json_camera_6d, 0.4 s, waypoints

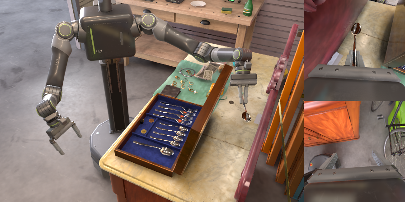R -384 203 1333, 41 81 42, -52 58 -63, 110. L 410 0 1258, -1 99 -11, -99 0 16, 9. Camera 1912, -2 -77 -63
{"right": {"position": [-0.384, 0.203, 1.333], "rotation": [0.752, -0.038, -0.658, -0.518, 0.583, -0.626], "gripper": 0.110}, "left": {"position": [0.410, 0.000, 1.258], "rotation": [-0.157, -0.109, -0.982, -0.988, 0.003, 0.158], "gripper": 0.009}}

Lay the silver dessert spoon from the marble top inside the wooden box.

{"right": {"position": [-0.384, 0.202, 1.333], "rotation": [0.751, -0.039, -0.659, -0.519, 0.582, -0.626], "gripper": 0.110}, "left": {"position": [0.367, -0.146, 1.203], "rotation": [-0.034, -0.145, -0.989, -0.924, 0.381, -0.024], "gripper": 0.008}}
